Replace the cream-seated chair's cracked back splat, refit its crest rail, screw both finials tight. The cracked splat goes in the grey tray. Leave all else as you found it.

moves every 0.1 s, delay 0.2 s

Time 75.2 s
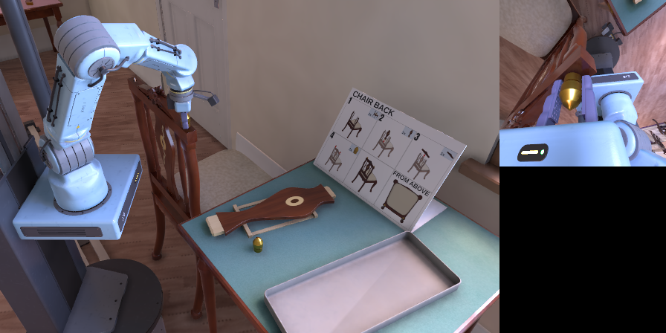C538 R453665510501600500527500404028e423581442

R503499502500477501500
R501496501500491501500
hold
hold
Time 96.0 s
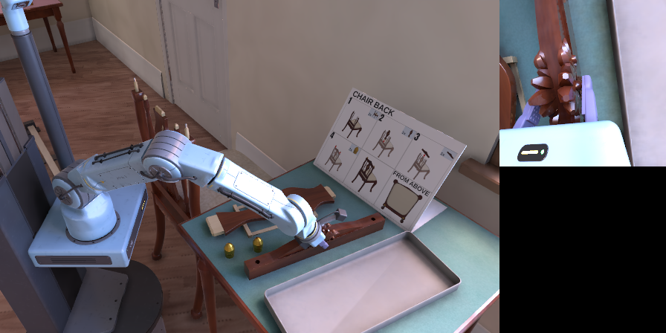C538 R552718440552582524542500409058e453641440

R489482493
R484473493
R479470491
R472473491
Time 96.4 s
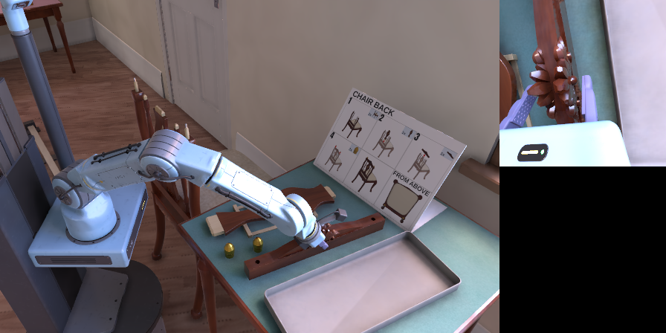C538 R551714437552582524542500409072e451639439

R465480491
R455487491e462471489
R445491491
R442493491
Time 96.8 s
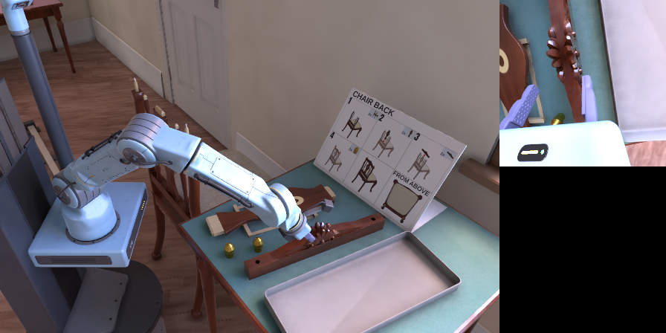C538 R539703433552582524542500409072e440627438

R442494492
R442494491
R442494492
R444494492e456482499
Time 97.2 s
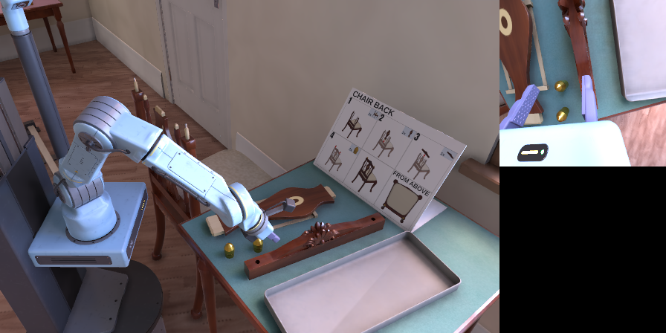C538 R511699428552582524542500409072e415612434

R450495493
R461496494
R475498497
R488500498
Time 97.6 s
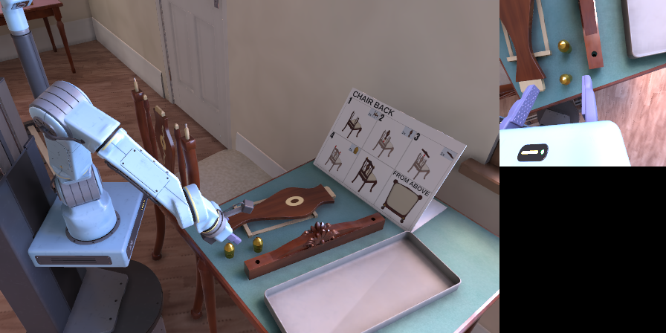C538 R488696425552582524542500409072e398605435

R496500499
hold
hold
hold
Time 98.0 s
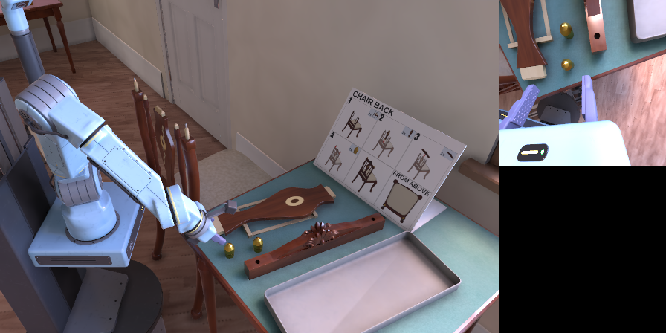C538 R483696424552582524542500409072e396604435

B497505500
B491513500
B483523500
B477531500
B472538500
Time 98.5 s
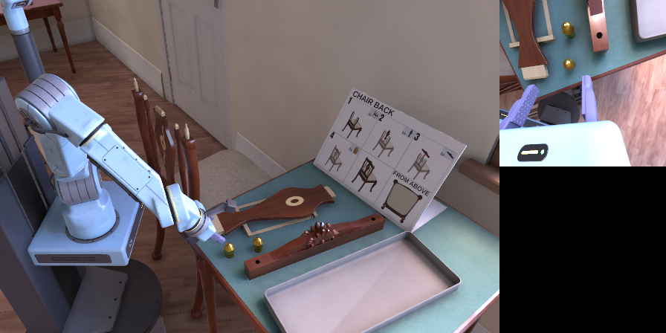C538 R481696428552582524542500409072e393604441

B468544499
B464549499
B462551500
B462552500
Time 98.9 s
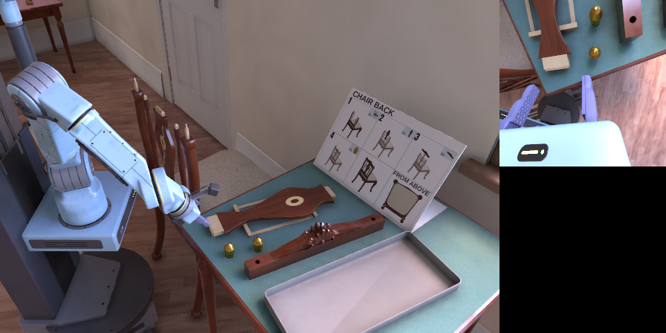C538 R468696445552582524542500409072e379604460

B462553500
B463549500
B466545500
B471540500
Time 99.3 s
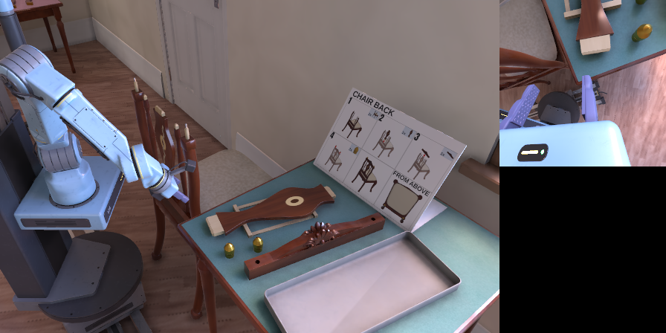C538 R453696466552582524542500409072e366604477

B476533500
B482525500
B488516500
B494508500
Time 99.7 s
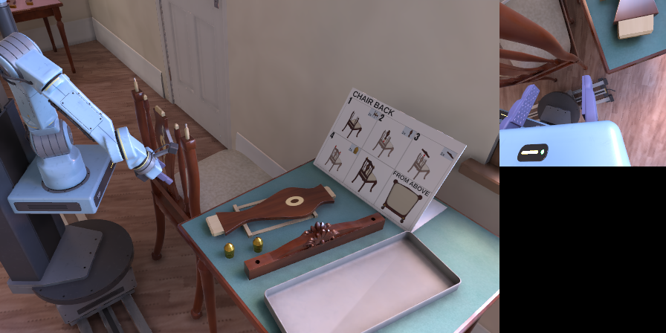C538 R439696485552582524542500409072e351604498

hold
hold
hold
hold
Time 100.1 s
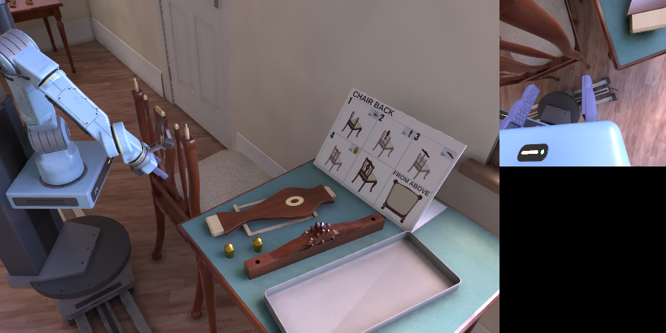C538 R437696488552582524542500409072e350604499

R498491505504501498500
R496482511508503496500
R495475515511505492500
R497471517513506489500
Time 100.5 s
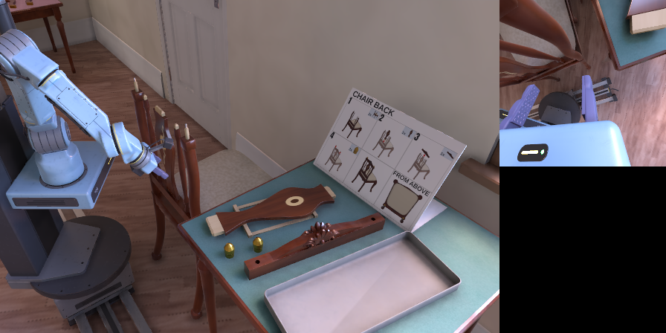C538 R436693489554580527541503409072e347603501

R498470515514507487500
R502472513515508486500
R506476507514508484500e480503488
R511481502512508482500e482510475
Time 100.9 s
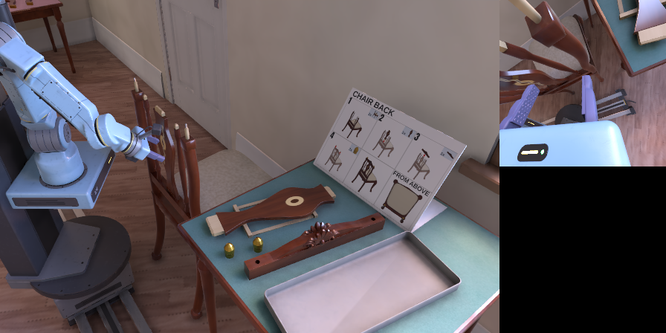C538 R435681496569564535533515407072e338600504

R514489496510507481500e487518462
R515496494508506480500e493525454
R513505493507505481500e502526458
R510513495505504483500e513524466
